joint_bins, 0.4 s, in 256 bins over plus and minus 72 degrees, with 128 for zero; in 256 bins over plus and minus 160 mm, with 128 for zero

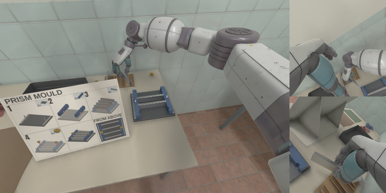R joints 111 24 -93 68 124 -72 -75, 799 0 126, 0 0 -100, -36 93 0, 6, tips 21 44 152, 30 71 154, 6 72 154. L joints 130 16 -59 96 69 -115 69, 665 -72 588, 0 0 -100, -100 0 0, 119, tips 22 14 152, 30 -130 154, 6 -130 154. Torso joints 460. Base. Head -11 49. Camera 204 -15 575, 65 -13 -75, -20 -98 0

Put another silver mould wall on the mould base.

128 134 128 137 129 118 116 0 128 128 128 128 128 128 128 128 128 128 128 128 128 128 128 128 255 128 128 128 128 128 128 128 128 128 128 128 128 128 128 128
